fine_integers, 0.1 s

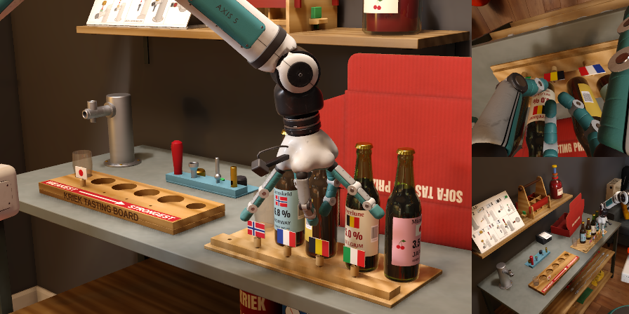R 507 -439 128, 16 -7 -99, 96 24 14, 22, tips 0 -19 146, 113 -36 130, 11 16 146, -11 16 146, -113 -36 129. Camera -522 -933 510, 82 52 -24, 53 -85 -2
50717,-43934,12788,18439,23320,607,2203,0,-1873,14634,11253,-3624,12959,1127,1566,14634,-1099,1554,14635,-11309,-3649,12892

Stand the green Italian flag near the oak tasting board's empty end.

50349,-48764,11849,18410,23674,769,2169,0,-1816,14634,11283,-3626,12933,1140,1570,14632,-1057,1492,14648,-11283,-3640,12916
